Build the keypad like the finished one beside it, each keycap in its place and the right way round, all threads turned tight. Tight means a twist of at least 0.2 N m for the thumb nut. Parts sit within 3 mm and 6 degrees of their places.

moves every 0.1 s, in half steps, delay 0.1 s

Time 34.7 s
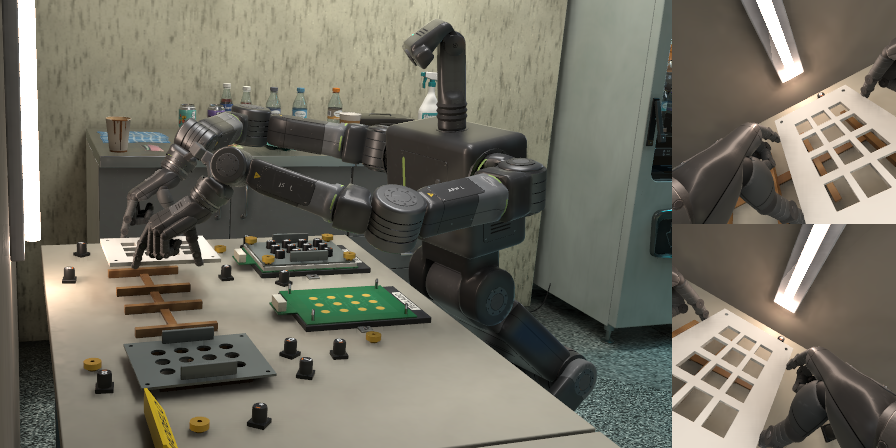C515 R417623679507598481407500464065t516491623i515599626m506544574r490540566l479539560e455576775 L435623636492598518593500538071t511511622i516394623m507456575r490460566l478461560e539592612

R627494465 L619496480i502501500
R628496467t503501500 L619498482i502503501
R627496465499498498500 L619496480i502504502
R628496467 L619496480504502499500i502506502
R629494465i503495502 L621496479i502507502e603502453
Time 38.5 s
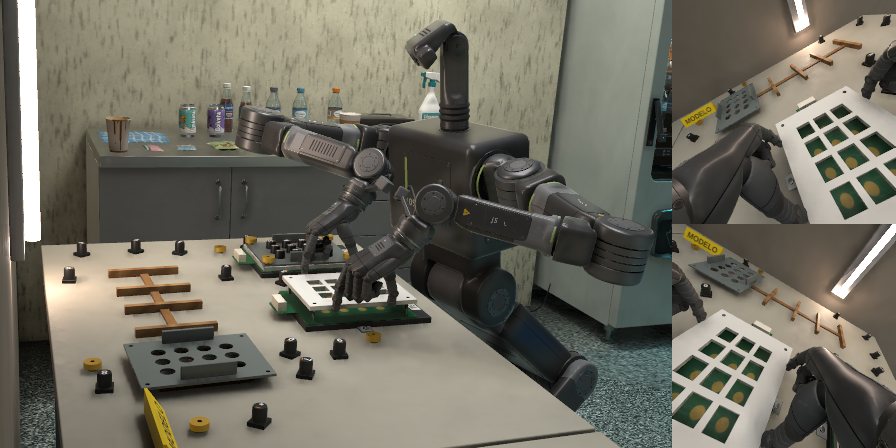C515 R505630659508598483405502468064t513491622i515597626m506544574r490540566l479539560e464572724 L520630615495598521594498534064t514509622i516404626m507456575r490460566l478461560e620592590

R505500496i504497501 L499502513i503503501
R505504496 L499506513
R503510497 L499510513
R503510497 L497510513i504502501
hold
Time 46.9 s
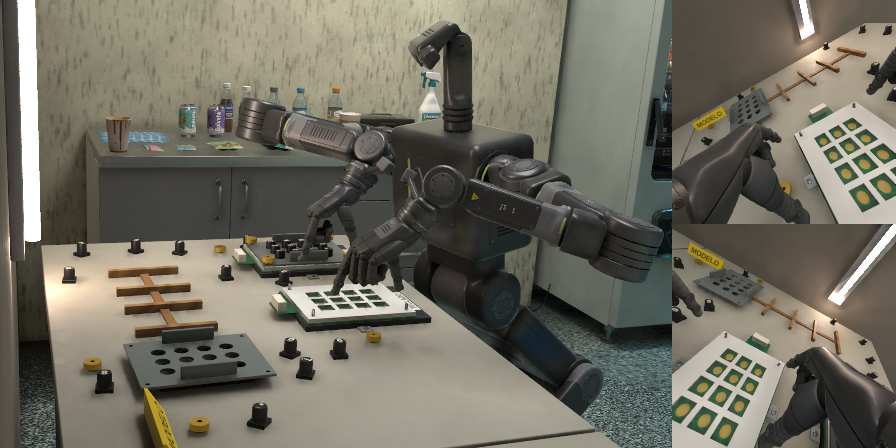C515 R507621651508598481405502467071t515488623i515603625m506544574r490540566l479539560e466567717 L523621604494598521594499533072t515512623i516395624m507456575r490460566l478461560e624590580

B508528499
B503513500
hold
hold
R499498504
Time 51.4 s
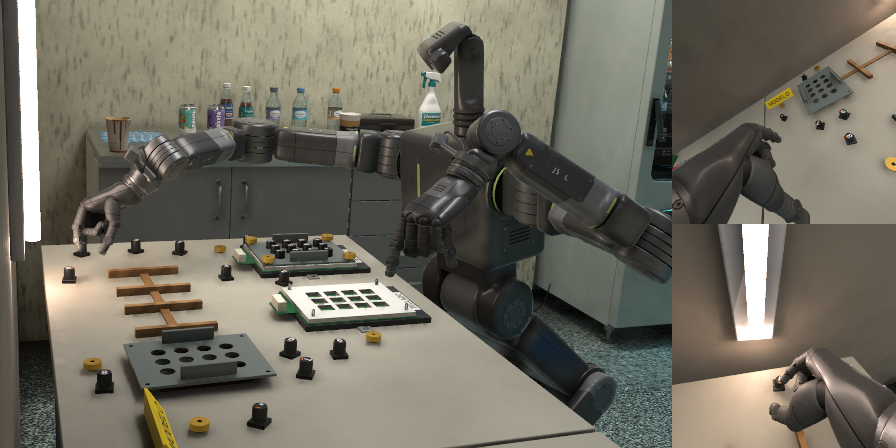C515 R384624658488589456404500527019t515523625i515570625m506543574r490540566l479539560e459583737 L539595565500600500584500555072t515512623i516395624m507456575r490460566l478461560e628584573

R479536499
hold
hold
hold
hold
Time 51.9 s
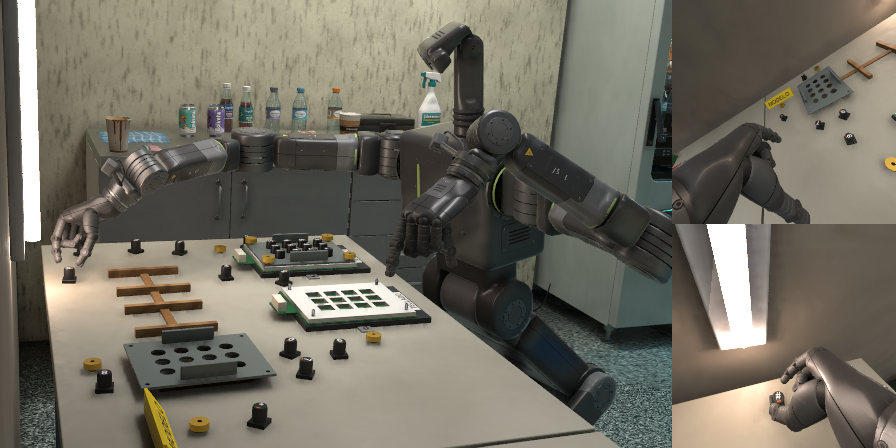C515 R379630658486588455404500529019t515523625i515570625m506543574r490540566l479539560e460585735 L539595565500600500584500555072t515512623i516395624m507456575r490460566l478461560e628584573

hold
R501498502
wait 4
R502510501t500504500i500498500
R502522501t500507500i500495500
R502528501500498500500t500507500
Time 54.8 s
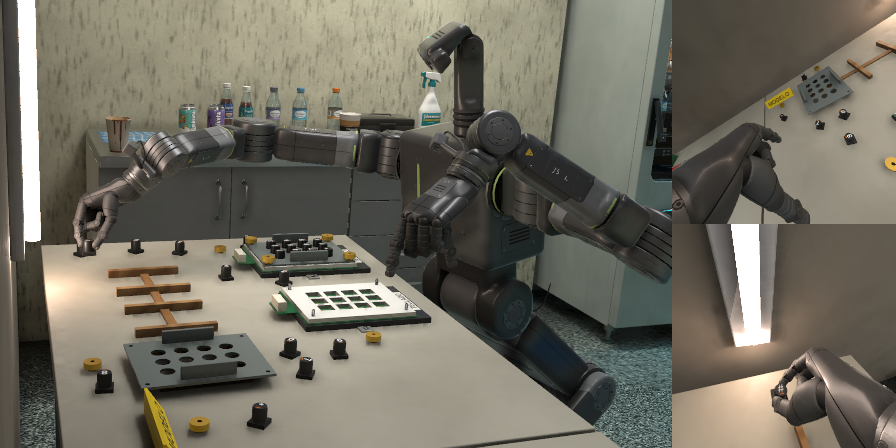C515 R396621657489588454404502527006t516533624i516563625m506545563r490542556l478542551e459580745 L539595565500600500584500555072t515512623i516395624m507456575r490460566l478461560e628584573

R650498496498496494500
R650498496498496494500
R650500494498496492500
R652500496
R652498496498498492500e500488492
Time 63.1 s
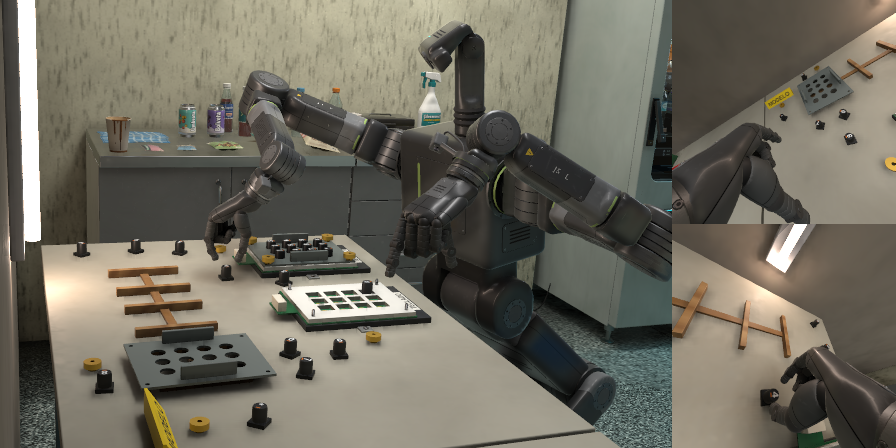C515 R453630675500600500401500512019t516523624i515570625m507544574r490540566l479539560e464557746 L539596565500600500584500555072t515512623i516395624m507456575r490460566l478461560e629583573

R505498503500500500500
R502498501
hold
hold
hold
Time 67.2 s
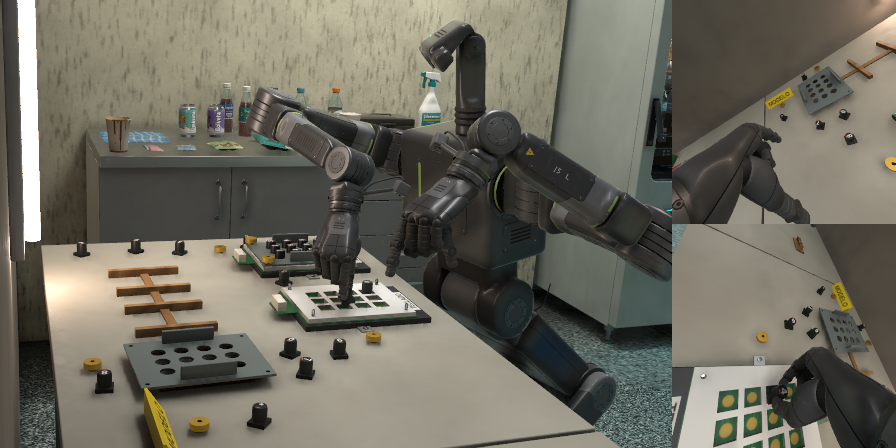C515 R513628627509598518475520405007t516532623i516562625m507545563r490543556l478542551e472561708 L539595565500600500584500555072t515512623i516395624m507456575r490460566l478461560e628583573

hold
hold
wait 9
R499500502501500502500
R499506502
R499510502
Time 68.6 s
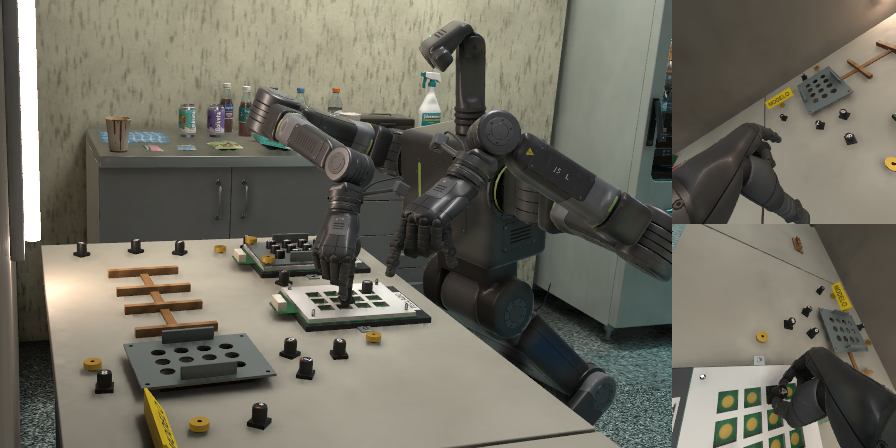C515 R513628627508598518474519405007t516532623i516562625m507545563r490543556l478542551e472561707 L539595565500600500584500555072t515512623i516395624m507456575r490460566l478461560e629583573

R498508501
R497504497498500501500
R500502500492500502500
R504504507485500506500
R504506514477500513500
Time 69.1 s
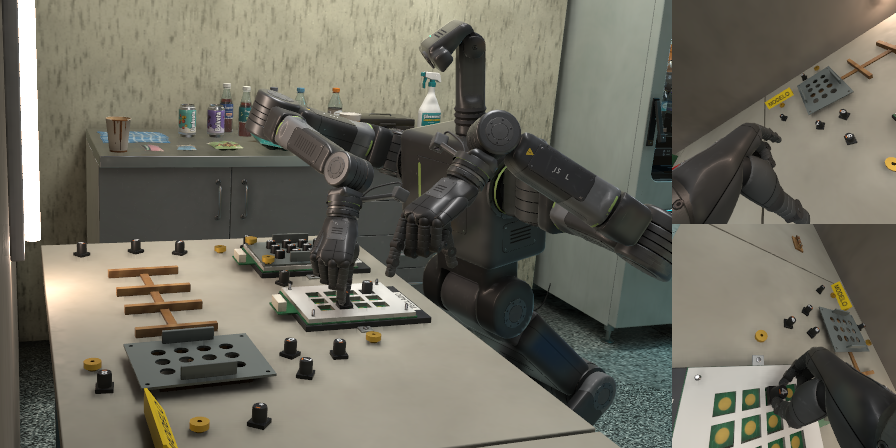C515 R512630627507599515474516405007t516532623i516562625m507545563r490543556l478542551e471562708 L539595565500600500584500555072t515512623i516395624m507456575r490460566l478461560e629583573

R506504515473500514500
R505502511480500510500
hold
hold
hold
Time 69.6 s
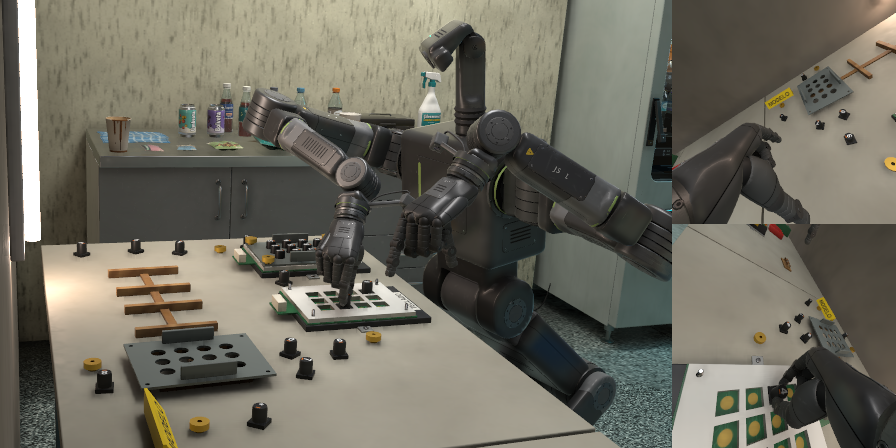C515 R513631628500600500474500404007t515532623i516562625m507545563r490543556l478542551e470562711 L539595565500600500584500555072t515512623i516395624m507456575r490460566l478461560e629583573

R501498504
hold
hold
hold
hold
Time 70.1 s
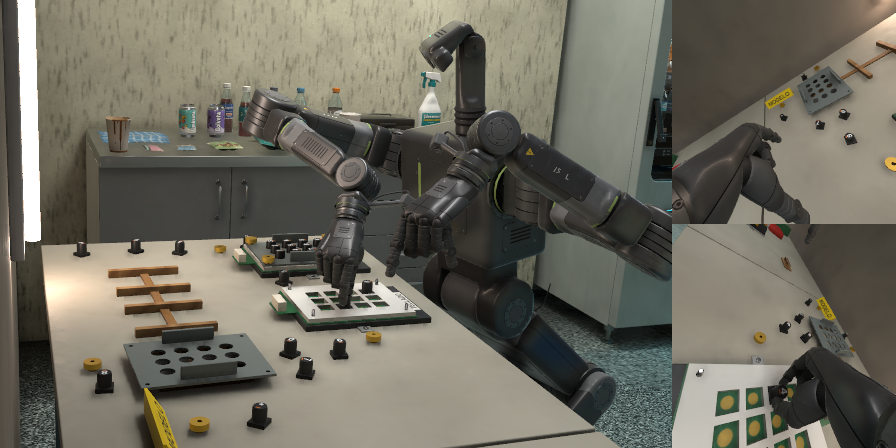C515 R513631628500600500474500403007t515532623i516562625m507545563r490543556l478542551e470562711 L539595565500600500584500555072t515512623i516395624m507456575r490460566l478461560e629583573

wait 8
Rt501507498i500493498 L483516515498522501500t500495502i500511502
R501500502t500501500i500499500 L462536527498548501500t500489502i500517502
Rt500499500i500501500 L437560542500576500500t500488501i500516501
Rt500498500i501501500 L423572552500594500500t500488500i499512500
Rt500498500i500502500 L416580558500604500500t500491500i499511500
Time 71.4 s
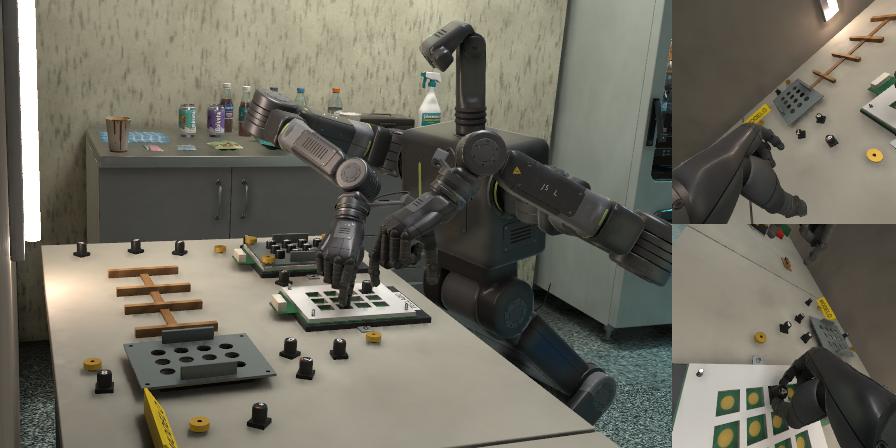C515 R513632628500600500474500403010t515530624i516564625m507545563r490543556l478542551e470562711 L528606572501600500599499512049t515499625i515413625m507456575r490460566l478461560e623587572

R499492504t500498500i500502500 L416578556501604502500t500489500i500512500
R501466504t500497500i500503500 L427576551501596502500t500489500i500512500
R499438504t500496500i500503500m500499505r500499502l500500502 L441572543501582502500t500490500i500505500
R488432518500506500500t500496500i499503500m500498507r500498506l501498505 L462566529499552502500t500491500i500505500
R471444539500512500500i499503500m499498508r500498504l500499503 L481556515t500491500
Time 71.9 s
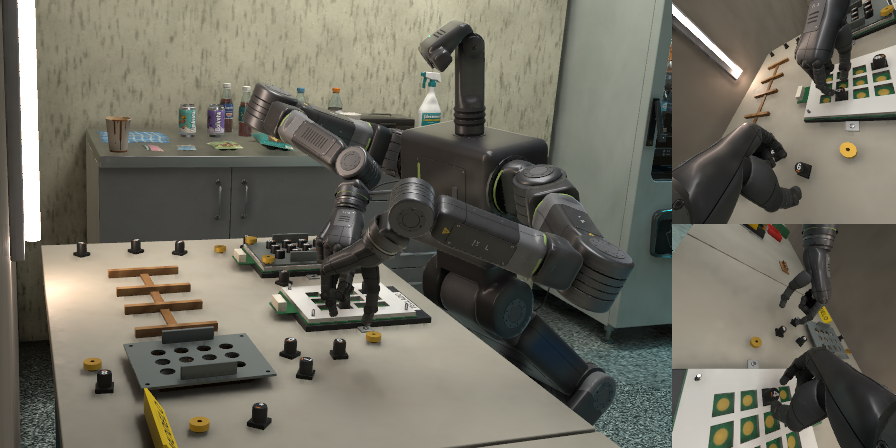C515 R512623629500600500473500404015t515525624i516568625m507544567r490542558l478541553e470557714 L511625583500600501581500442027t515484625i515427626m507456575r490460566l478461560e603598570

R448460568500518500500m499500506r500497504l501498505e480476580 L496536507t501497499i501507499m500500499r500500499
R429466590500520500500t500499501m500500502r500498504e478480608 L499512504500500500500t501483496i502520495m500500497r500500497l501500498e502500499
R416470604500522500500m500500502l501499504e478488626 Lt500498500i500499500m499500500r501500500l501500500
R414470604500522500500m500501502e486496630 Lt501488498i501507498m500500499r500500499l500500499
R414472604500522500500m500501502r500501502e495504632 Lt499505501i499489502m500500501r500500501l500500501
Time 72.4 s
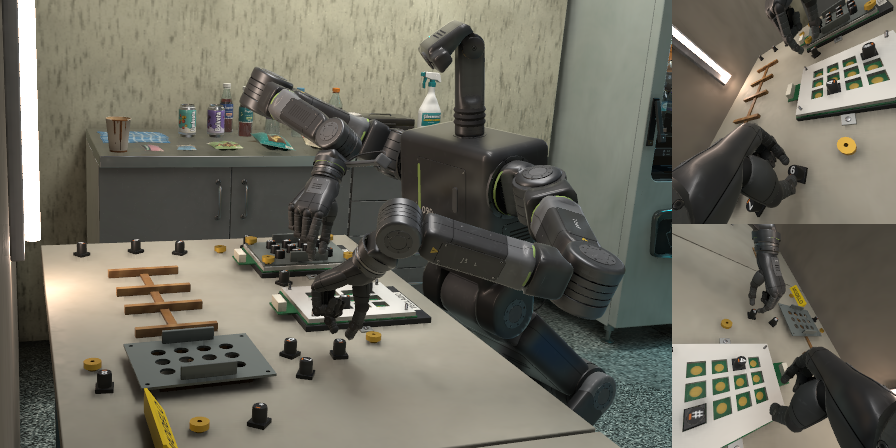C515 R495614650500600500456500410018t515524625i515571625m506543573r490539564l479539559e465553740 L510630583500600500580500441011t516472623i516436624m506456574r491460565l479461559e603599570

R416470604500522500500
R416470604502522499500 Lr500500501
R415470606502524499500 Lt500503501
R414470604502524499500
R414470604501522502500e535532613
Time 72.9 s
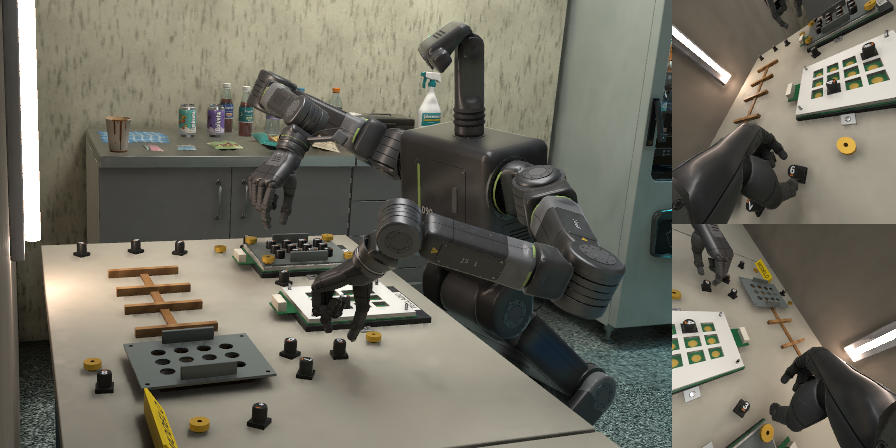C515 R473607676500600500439500421019t515524625i515571625m506544574r490540566l479539559e469559773 L510630583500600500581500441019t515477624i515430625m506456574r490460566l479461560e603599570

R416472604501522502500e540534599
R416470604500522500500e543534588
R416470604502524499500
R414468602502524501500
R416470602502522501500
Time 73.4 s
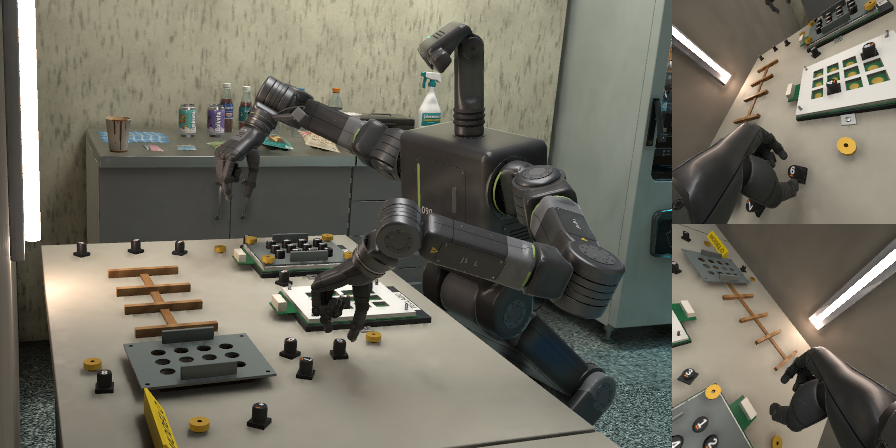C515 R452600701500600500425500434019t515524625i515571625m506544574r490540566l479539559e479568795 L510630583500600500581500441019t515477624i515430625m506456574r490460566l479461560e603599570

R421470598500522500500
R435476582500518500500
R452482561501514502500
R475488532
R491494513
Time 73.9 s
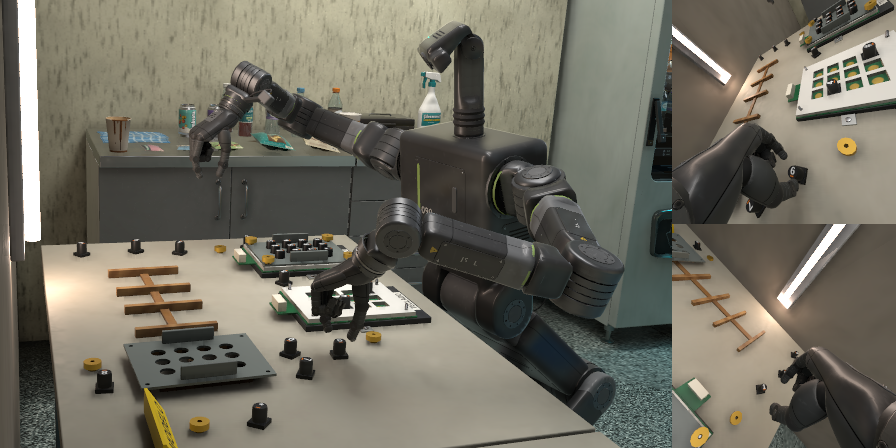C515 R437595719500600500417500445019t515524625i515571625m506544574r490540566l479539559e484574802 L510630583500600500581500441019t515477624i515430625m506456574r490460566l479461560e603599570

hold
hold
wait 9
R503496497 L504498499
hold
R504498499
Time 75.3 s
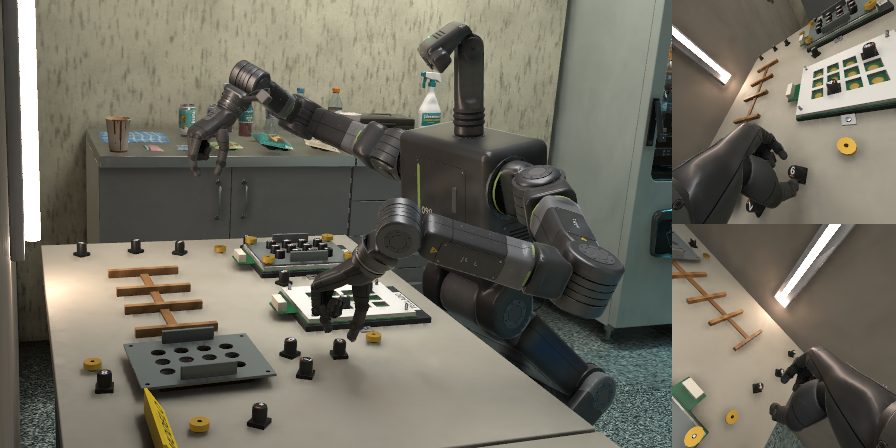C515 R437595719500600500417500445019t515524625i515571625m506544574r490540566l479539559e484574802 L510630583500600500581500441019t515477624i515430625m506456574r490460566l479461560e603599570

hold
hold
hold
L502510499t500494500i500505500
L502522499i500510500
L502528499t500494500i500507500
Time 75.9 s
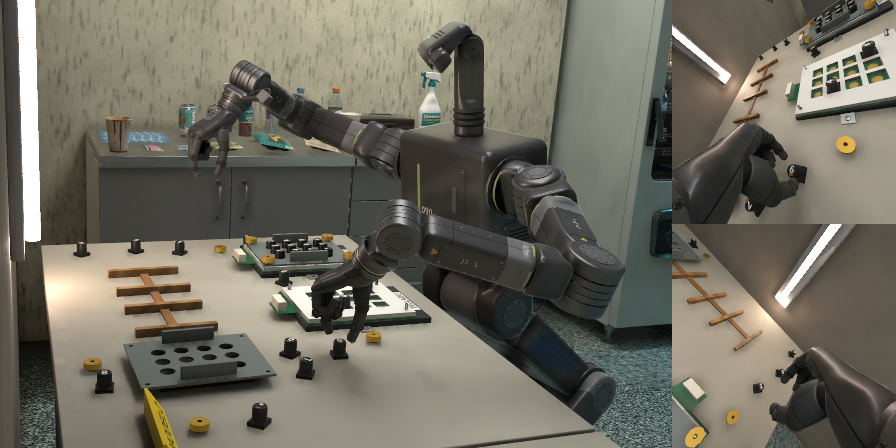C515 R437595719500600500417500445019t515524625i515571625m506544574r490540566l479539559e484574802 L510632583500600500580500441013t515473625i515434625m506456574r490460566l479461560e603600571

L502524501t500495500i500505500
L502514501t500500499i500501500
L502506501t501495498i501506498r500500499l500500499
Lt501490497i502511496m500500497r500500497l500500497
L502494499t501486496i502514495l501500497
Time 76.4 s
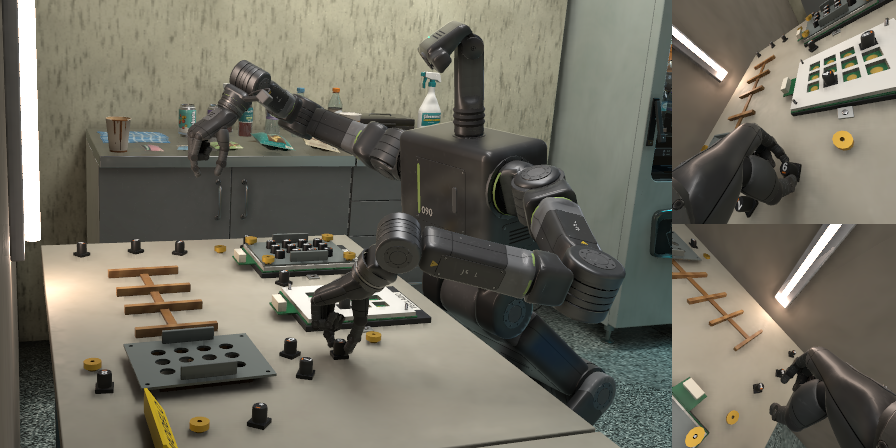C515 R437595719500600500417500445019t515524625i515571625m506544574r490540566l479539559e484574802 L510636583500600500581500441008t515470624i516439625m507456573r490460565l478461559e604601571

L502474499i502512496m500500497r500500497
L502452499m500500497r500500497l501499498
L502442501m500500497l501500498
L502448501m500500497r500500497l500500498
L502466501m500500497r500500497l500500498
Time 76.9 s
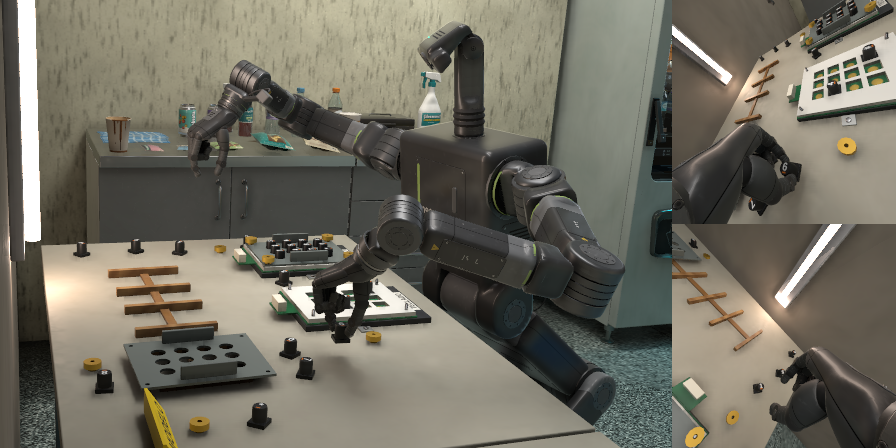C515 R437595719500600500417500445019t515524625i515571625m507544574r490540566l479539559e484574802 L511626583500600500581500441007t515470624i516439625m507456568r490460561l479460555e602598570

hold
Lm500500497r500499498l500499498
hold
Lm500500497r499499498l500499498
L500490508499490498500
L500476523501468496500
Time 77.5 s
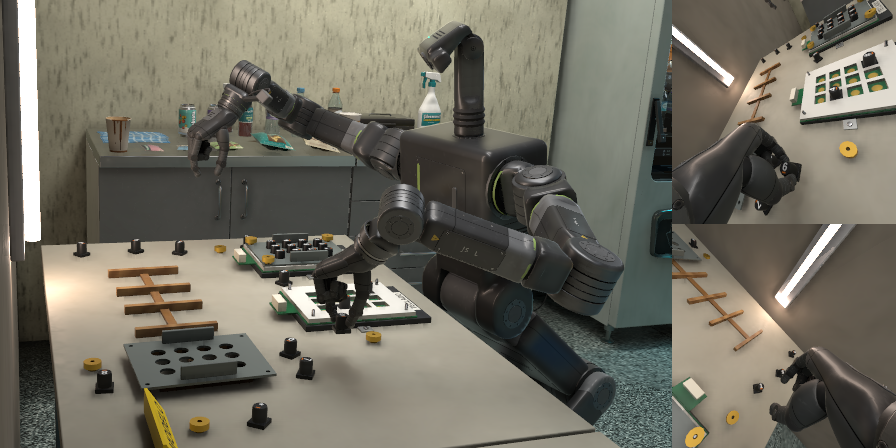C515 R437595719500600500417500445019t515524625i515571625m506544574r490540566l479539559e484574802 L510625583500600500581500441007t515469624i516439625m507456564r490459557l478459552e602597570

L499470548502446493500m500499499r500498499l500499499
L496480578502432491500
L496494599502426491500e483482498
L494498607504422491500e458486499
L493498610506418490500e423496507
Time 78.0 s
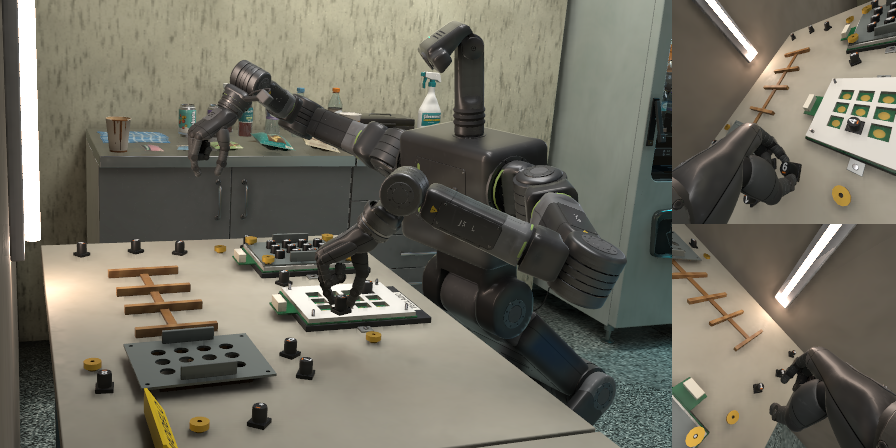C515 R437595719500600500417500445019t515524625i515571625m506544574r490540566l479539559e484574802 L510621600506600503599494488008t515469624i516439625m507455562r490457556l478458551e600593570

L493498612505416488500
L493498618505412488500
L493500620503410489500
L493500618503406489500e332470567
L494504607503406489500e351440576
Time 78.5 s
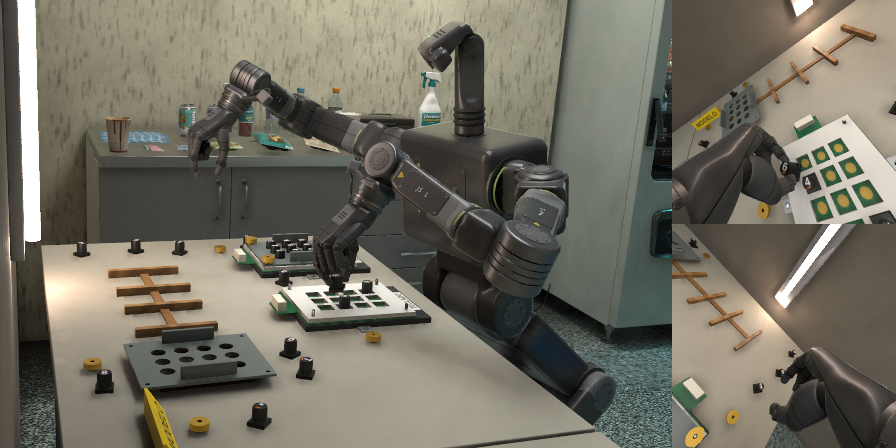C515 R437595719500600500417500445019t515524625i515571625m506544574r490540566l479539559e484574802 L508621629510599513581485557008t515469624i516439625m507455562r490457556l478458551e566591578

R504496499 L497524580504432491500e404434557
L501542548t502487496e455454533
L505540519501492498500e486480510
hold
L502502499
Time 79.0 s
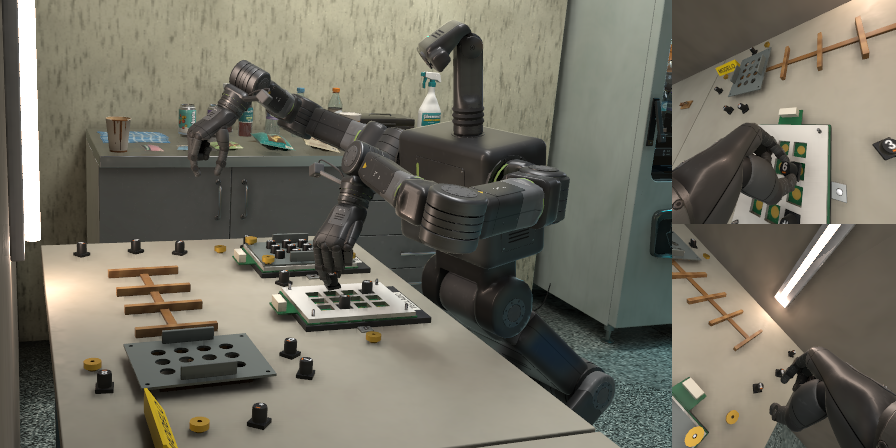C515 R437595719500600500417500445019t515524625i515571625m506544574r490540566l479539559e484574802 L507628644509598517553481583007t516469624i516439625m507455562r490457556l478458551e552582587

hold
hold
hold
hold
hold
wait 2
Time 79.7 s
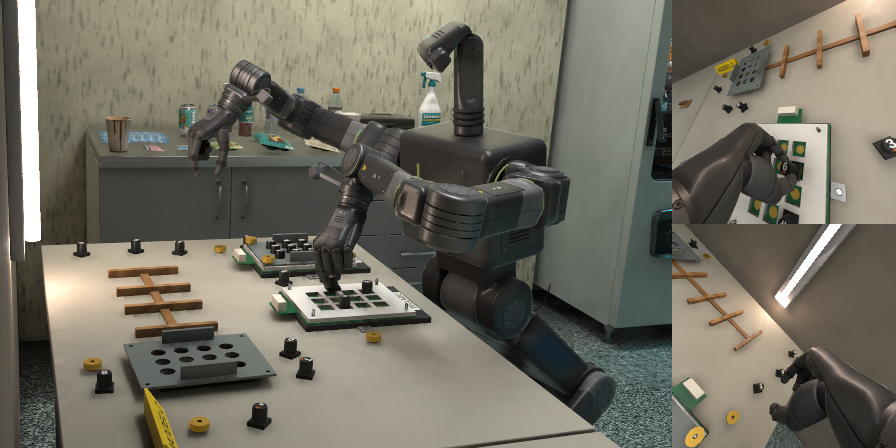C515 R437595719500600500417500445019t515524625i515571625m506544574r490540566l479539559e484574802 L507628644509598518553480583007t516469624i516439625m507455562r490457556l478458551e552582587

hold
L502504499501500502500e500498500
L502510499e502490499
L501510496e504484499
L498504494e504478499
L501502498493498504500e495470505
L503504503486500508500e483456521
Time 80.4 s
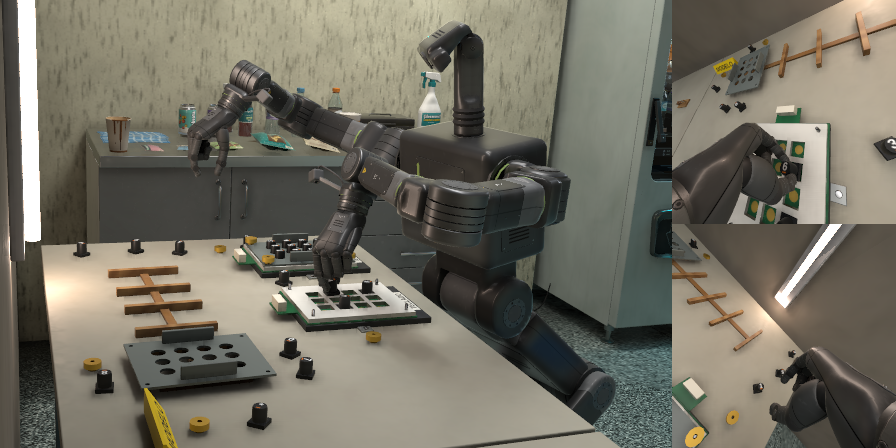C515 R437595719500600500417500445019t515524625i515571625m506544574r490540566l479539559e484574802 L506630643508598518553481583007t516469624i516439625m507455562r490457556l478458551e553577586

L507504511477500513500e470450533
L508504512473500514500e464450541
L506502509480500510500e472468533
Le488484516
L504498499
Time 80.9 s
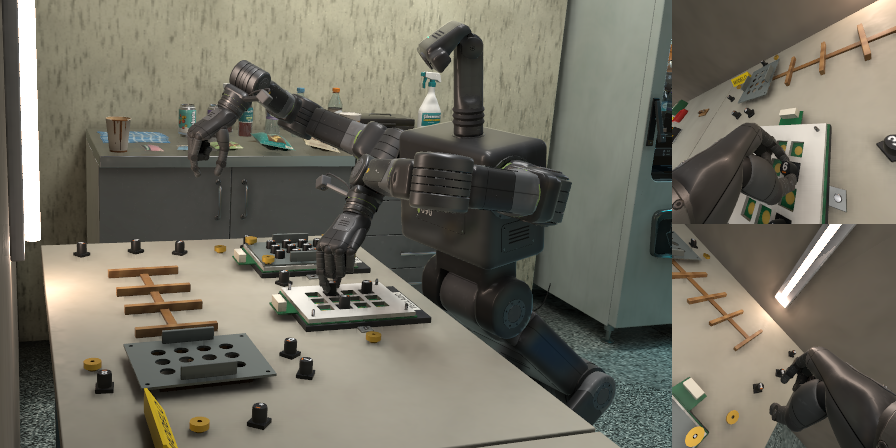C515 R437595719500600500417500445019t515524625i515571625m506544574r490540566l479539559e484574802 L507632645500600500554500584007t516469624i516439625m507455562r490457556l478458551e547568593

hold
hold
R489522497495500495500 L502500499t501494498i501506498e499492504
R476550494487500491500 L502502499t499500500i500501500e499488504
R458582489482502486500 Lt500501500i500499500e499490504
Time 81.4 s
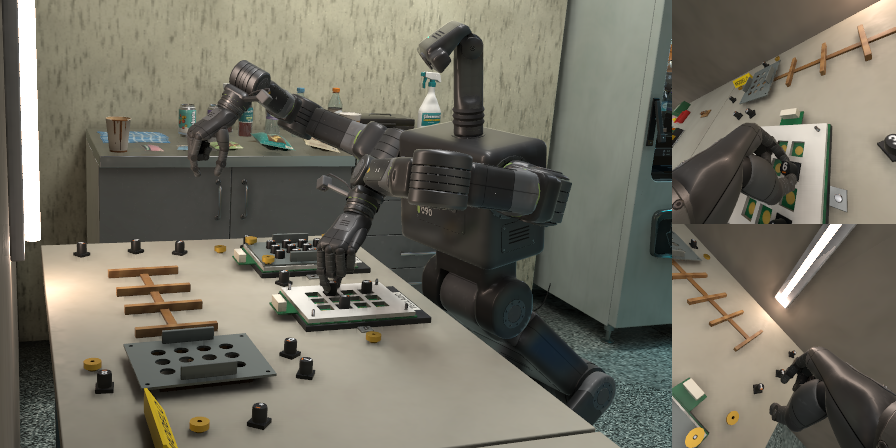C515 R435598719502600498417500444019t515524625i515571625m506544574r490540566l479539559e484575802 L507632644500600500554500584008t516470624i516438625m507455562r490457556l478458551e547567594

R450600485477502485500 Lt500501500i500498500
R448608483475500486500 Lt500502500i500498500
R455610487478500487500 L504494499t500503500i500498500
R471590491485502492500 L504466499t500504500i500495500m500501504r500500503l500501503e509452510
R488566495 L505436496t500504500m500502507r500501504e524420510
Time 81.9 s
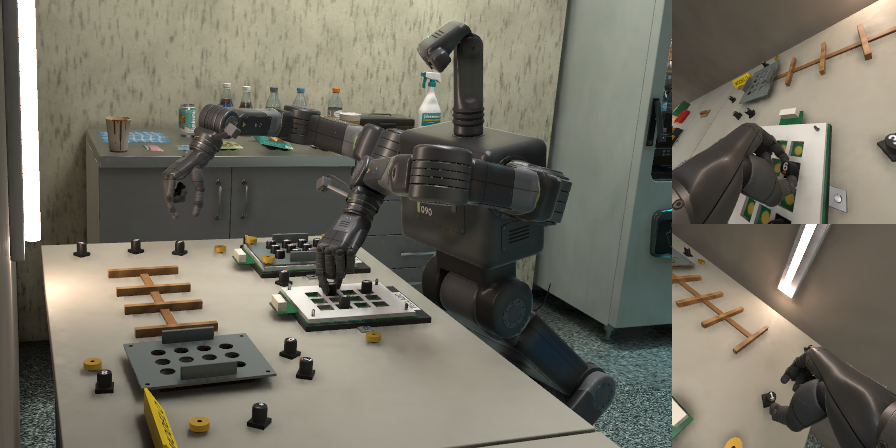C515 R424624715514597480417501445018t515524625i515571625m506544574r490540566l479539559e483580802 L507631644500600500554500584013t515473624i516435625m507455562r490457556l478458551e548564594

R499532498 L513428478500504500500i499496500m500501508r500502507l501502506e545426492
R502510499 L524440452500510500500m499500506l500501504e570458462
R503498497e500494500 L536450411500516500500m499500505r500499503l500500503e611484428
L548454381500518500500i500499500m500500502r500500502l500500502e648504412
L555456367500520500500m500500502r500500502e674518415
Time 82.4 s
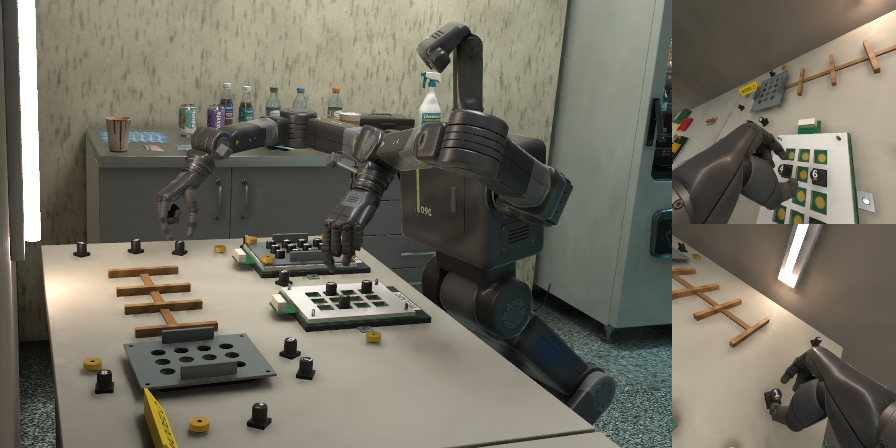C515 R423631714515597478416501445018t515524625i515571625m506544574r490540566l479539559e483580801 L512616632500600500560500580018t515476624i515430625m506457573r490458563l478460557e570553583

L557458368500520500500r500501503e675536436
L555456369500520500500r500501501l501500501e676554452
L555456367500518500500r500501501e669558473
L554458365498518501500
L555458367498520501500l500501501
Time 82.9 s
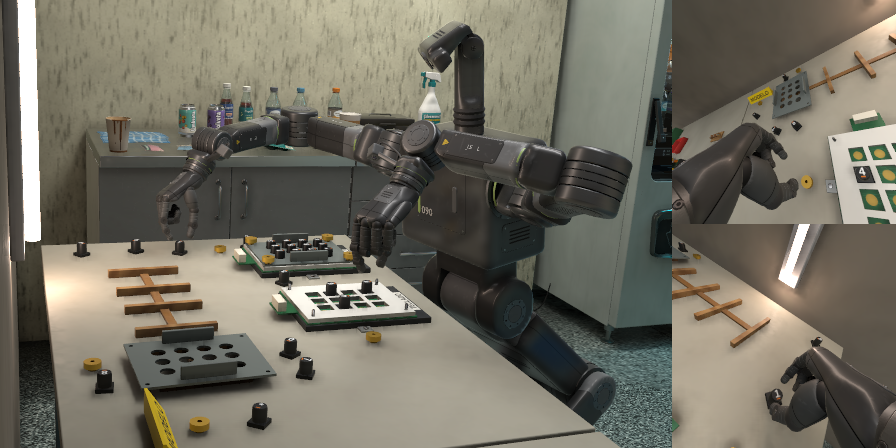C515 R423630714515597478416500445018t515524625i515571625m506544574r490540566l479539559e483580802 L525606599500600501572499569018t515476624i515429625m506457574r490460566l479460559e613565572

L557458366498520499500
L554458371499520498500
L545464390500516500500
L534474418498512501500
L519486455498508501500
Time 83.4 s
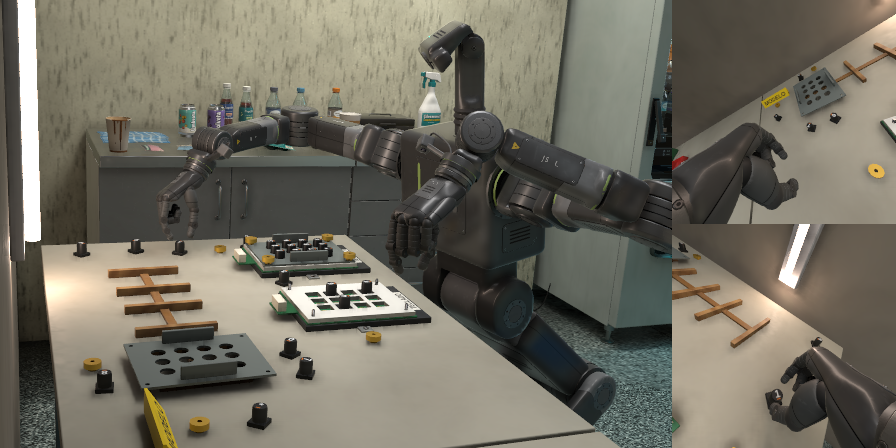C515 R423630714514597478416500445018t515524625i515571625m506544574r490540566l479539559e483580802 L537596568500600501582500557018t515476624i515429625m506457574r490460566l479461560e632575575

hold
hold
L501498502
hold
hold
